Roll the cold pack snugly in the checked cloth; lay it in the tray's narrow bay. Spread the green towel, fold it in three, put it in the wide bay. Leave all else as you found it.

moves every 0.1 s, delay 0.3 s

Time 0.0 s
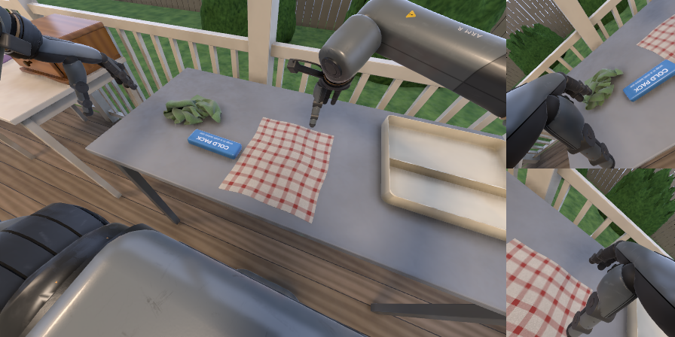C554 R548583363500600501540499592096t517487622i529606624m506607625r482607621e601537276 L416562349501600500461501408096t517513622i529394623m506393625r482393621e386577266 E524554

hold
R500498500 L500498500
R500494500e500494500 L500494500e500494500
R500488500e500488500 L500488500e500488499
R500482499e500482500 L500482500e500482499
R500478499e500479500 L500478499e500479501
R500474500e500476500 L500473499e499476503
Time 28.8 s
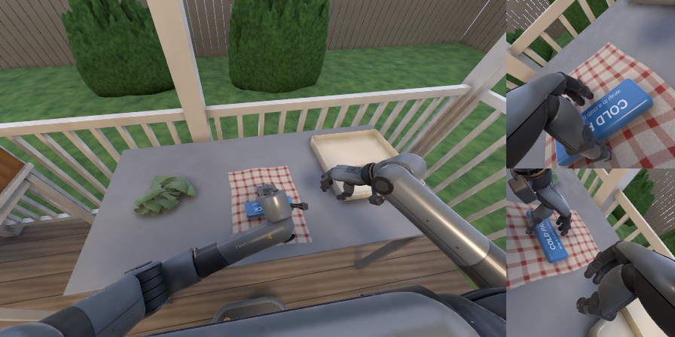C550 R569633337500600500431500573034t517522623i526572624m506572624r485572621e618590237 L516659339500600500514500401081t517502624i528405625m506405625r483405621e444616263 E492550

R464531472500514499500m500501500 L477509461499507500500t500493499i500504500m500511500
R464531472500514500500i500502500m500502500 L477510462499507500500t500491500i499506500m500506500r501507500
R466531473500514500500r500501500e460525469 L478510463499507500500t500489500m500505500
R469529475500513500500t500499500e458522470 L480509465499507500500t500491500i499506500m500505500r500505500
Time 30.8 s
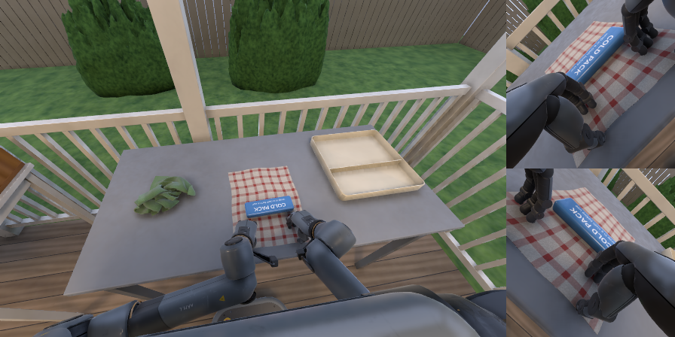C550 R541665314500600499465501594039t517519623i526574624m506574624r485575621e590609213 L498666306500600498494498400040t517481624i526425625m506425625r485425621e416617240 E492550

L500500501
Rm500502501 L500500502
hold
Ri500503500
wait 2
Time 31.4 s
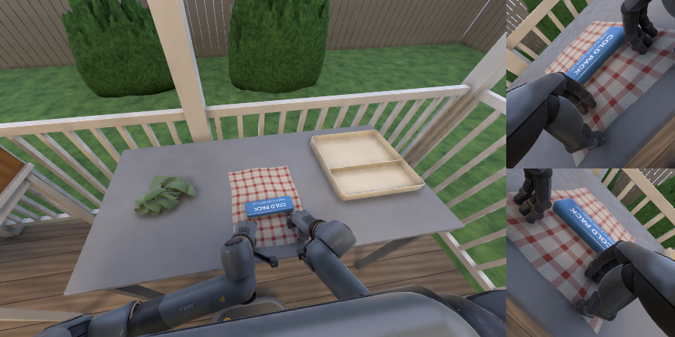C550 R541665314500600500465500594038t517519624i526574625m506574625r485575621e590609213 L498666306500600499494499400040t517481624i526425625m506425625r485425621e416617240 E492550

L501502501
Rm500503501 L501503501
Rt499498500
Ri500502501 Lm500499500
hold
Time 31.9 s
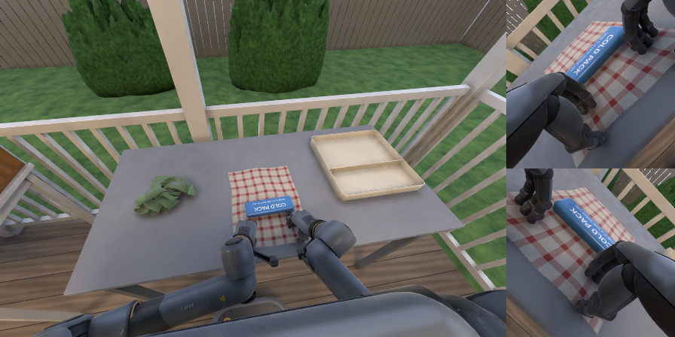C550 R541665314500600499465501594039t517519624i526575625m506574625r485575621e590609213 L498667307500600499494499400040t517481624i526425625m506425625r485425621e417617240 E492550

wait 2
Ri500502500
Rm500503500 L500502500
hold
Rt500498499
Li500501500m500499501
hold
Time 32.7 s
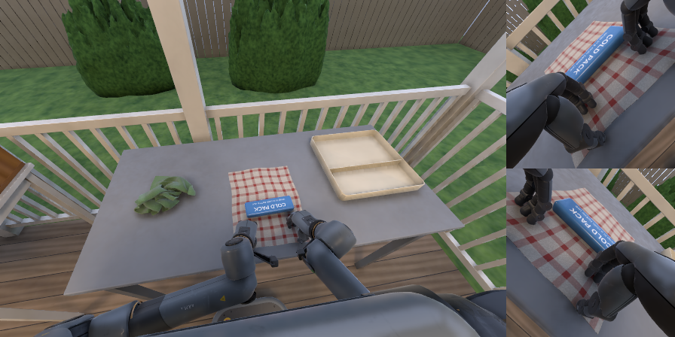C550 R541665314500600500465500594040t516519624i526575625m506575624r485575621e590609213 L498667307500600499494499400040t517481624i526425625m506425624r485425621e417617240 E492550

hold
R501504499t501504500i500498500m500499500r500496500 L500503501
R500503499t501513499i499493499m500497500r500495500 L500504501t500497500i500502500m500502500r500503500e498499504
R500503501t502525495i499485497m500493499 L500504502t500495500i500505500m500504500r500505500
R499503503t504536487i498478494m500488497r500497500 L500504504t500495500m500504500r500505500
R499502503t504531487i498480494m500487497r500496500 L500504504t500495500i500504500m500504501r500505500
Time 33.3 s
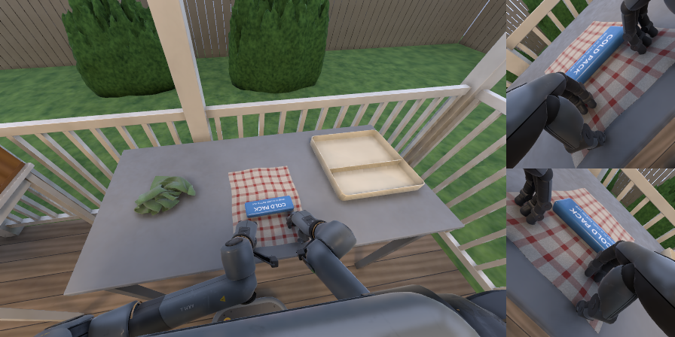C550 R541665314500600500465500594041t517518623i526575625m506576624r485574621e590609213 L498667307500600499494499400040t517481624i526425625m506425624r485425621e417617240 E492550

R500502503t502519491i499487495m500488497r501494500 L500504503t500495500i500504500m500504501r500505500
R500501503t502512495i499487495m500491498r501493500 L500504503t500495500i500504501m500504501r500505500
R499500504t502513494i499485495m500492498r501494500 L500504504t500494499i500504500m500504500r500505500
R499500504t503514494i499485495m500493499r500495500 L500504504t500494500i500505500m500505500r500505500
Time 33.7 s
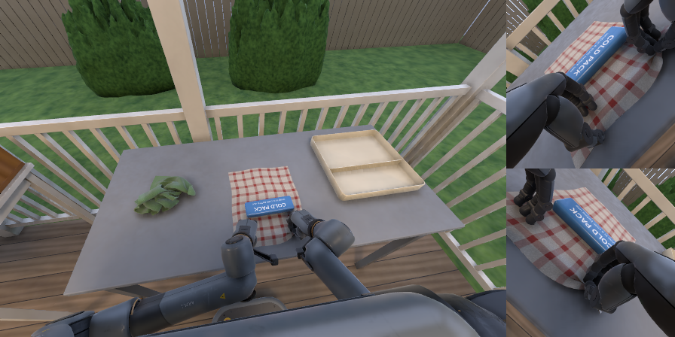C550 R540665315500600499465501594000t519550615i525559621m506564622r486568621e590610214 L498667308500600499494499400031t517478624i526431624m506431624r485431621e416617241 E492550

R500501503t503515492i499483494m500492498r500495500 L500504503t500495500i500505500m500504500r500505500
R500501503t504516492i499482493m500492498r500495500 L500504503t500496500i500504500m500504500r500505500
R499501504t504516491i498482492m500493498r500496500 L499504503500500501500t500493499i500505500m500504500r500505500
R499501504t500485508i500504502m500504503 L499504503t501493499i500505500m500504500r500505500
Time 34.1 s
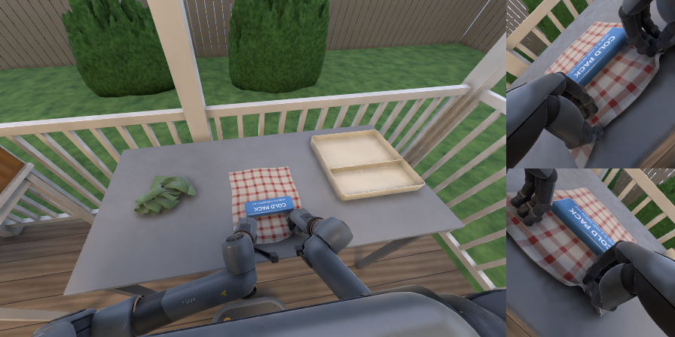C550 R540665316501600499465501594000t517552616i524557622m506557621r486560621e590611216 L498667309500600499494499400020t516473624i525437625m506437624r486438621e417617242 E492550

R499501503t500489507i500501502m500500503r501494500 L499504503t501493500i499505500m500504501r500505500
Rt500491506i500500502m500499502 Li499505500m500504500r500505500
Rt500499502i500498501m500496501r501494500 Lt500496500i499505500m500505500r500505500
R500500500t500503501i500497501m500496501r500496499 L500500500500500500500t500494500i499506500m500505500r500506500
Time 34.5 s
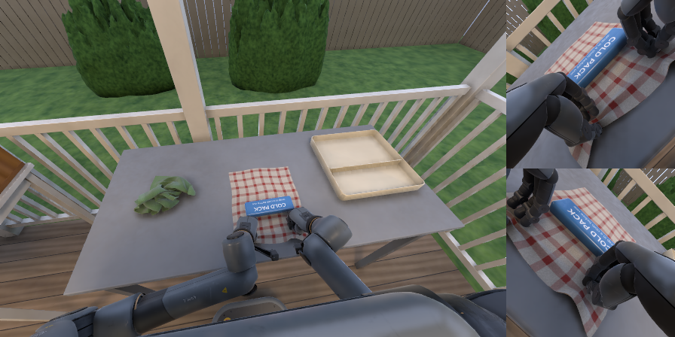C550 R539665317500600499465501594000t517550618i524556623m506556622r487556621e590611217 L498667311500600499494499400011t517468623i525441625m506441624r487443621e417617243 E492550

Rt500504500i500496500m500495500 Lt500494500i499507499m500505500
Rt501505500i499494499m500494500 Lt500494500i500502499m500505500
R500501500t502512496i499493497m500496498r500499500 Li500502499m500503499
Rt504527488i499484493m500492496 Lt500492498i499506498
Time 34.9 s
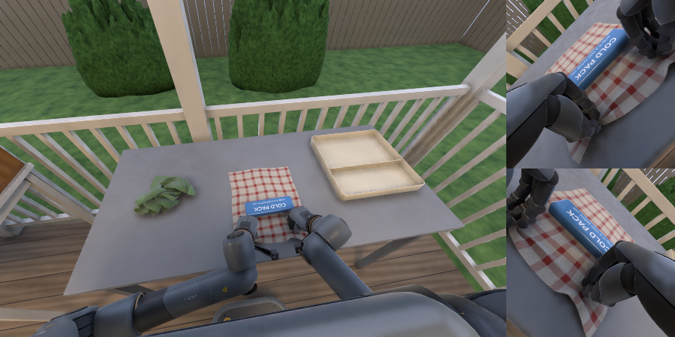C550 R539665318500600499465501594000t516542624i524554625m506554625r487549621e590611217 L498666311500600499494499400001t517464624i524445626m506447625r487450621e417617243 E492550

Rt507540477i498476488m500489493 Lt501487496i499508497m500505498
Rt507540476i498475487m500488493 Lt503472489i499516493m500509496
Rt508539477 Lt506459478i498524488m500513493
Ri498475487 Lt507455475i498525487m500514492
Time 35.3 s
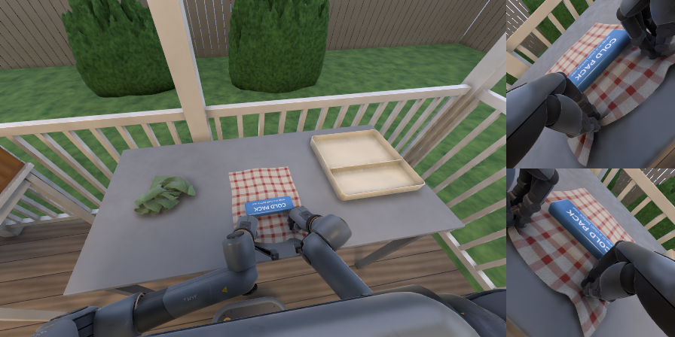C550 R539665318501600499465501594000t516545624i524552625m506550625r487547621e590612217 L498666311500600500494500400000t517463625i524449625m506448625r487452621e417617243 E492550

Rt508537478
Lt509460477
hold
Lt510464478
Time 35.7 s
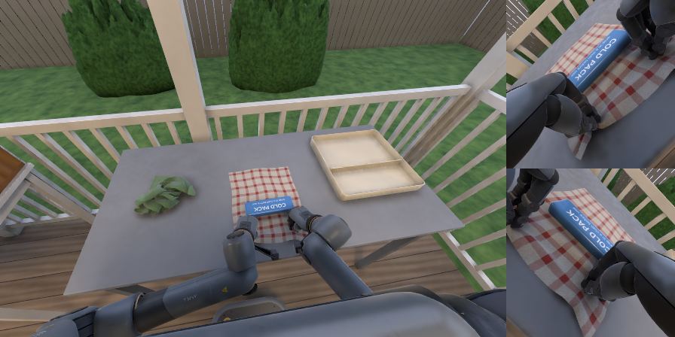C550 R539665318500600499465501594000t515548623i524552625m506550625r487547621e590612217 L498666311500600499494499400000t514458624i523456623m506448626r487452621e417617243 E492550

hold
Lt510466479
hold
hold
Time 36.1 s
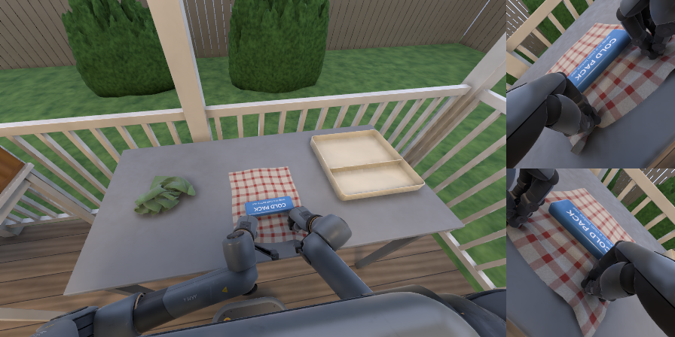C550 R539665318500600499465501594000t515548623i524552625m506551625r487547621e590612217 L498666311500600500494500400000t512453622i523457622m506447626r487452621e417617243 E492550

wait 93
R500500500t508536479i498476488m500488493
R501499499t506526486i498481491m500491495r500502500
R501498498t503503497i500496497m500501498r499508500
R501497498t502495500i500499499m500501499r500505500
R501497497t501490500i500505499m500506500r499508500
R501497497t501494501i500501500m500503501r500502500
R501497498t500491501i501506500m500507501r499507500
R501498498t500496500i500503500m500503500r500503500
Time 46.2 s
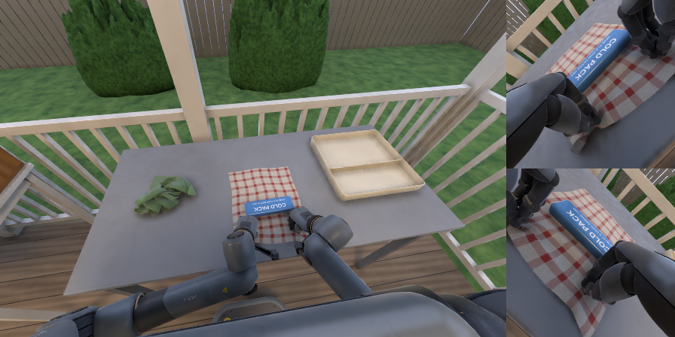C550 R540664317500600499465501594000t516545623i524554625m506552624r487553621e590611216 L498666311500600500494500400000t512452621i523457622m506447626r487452621e417617243 E492550

R501498497t500492500i501508500m500508500r499508500
R501497497t500498500i500502500m500502500r500502500
R501497498t500494500i501506500m500506500r499506500
R501497498t500497500i500502500m500502500r500502500
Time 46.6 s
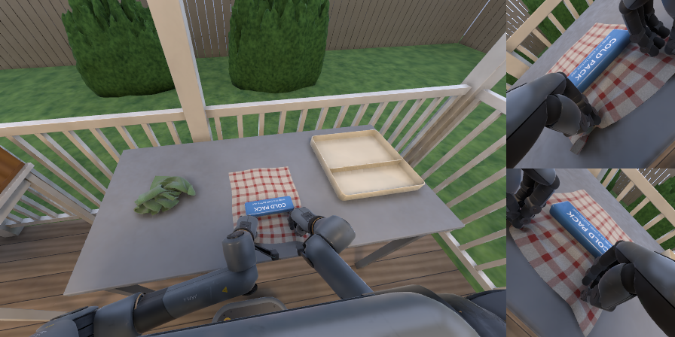C550 R540663316500600499465501594006t517535624i525558625m506558625r486559621e590610215 L498666311500600500494500400000t512452621i523457622m506447626r487452621e417617243 E492550

R501497498t500492500i501507500m500507500r499507500
R501498498t500489500i501511500m500511500r499511500
hold
Rt500494500
